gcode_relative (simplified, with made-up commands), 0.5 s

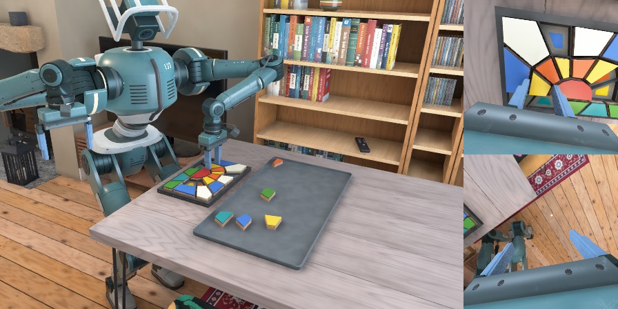R 260 -362 208, 0 0 -100, 0 -100 0, 110. L 290 129 35, 0 0 -100, 23 -97 0, 45. Base. Camera 1280 -700 621, -67 63 -39, 67 74 2

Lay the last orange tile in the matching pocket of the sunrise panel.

T2 G91 G1 X2.8 Y5.5 Z19.8 A0.0 B0.0 C-0.3 S44.8
